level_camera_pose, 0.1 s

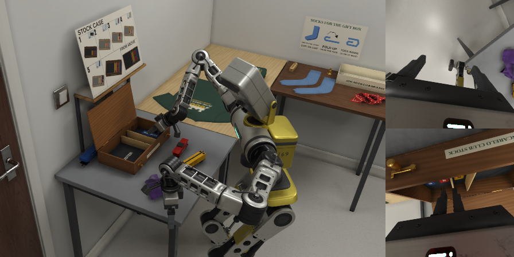R -145 1114 1658, -66 70 28, -39 0 -92, 14. L -25 1039 1028, 0 100 0, -15 0 99, 110. Base. Camera 1199, 3 55 84, 100 -6 0
R464779664434570528461500408014 L494760507500600500485500599110 B500500500

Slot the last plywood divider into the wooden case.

R466776672431570519474500403014
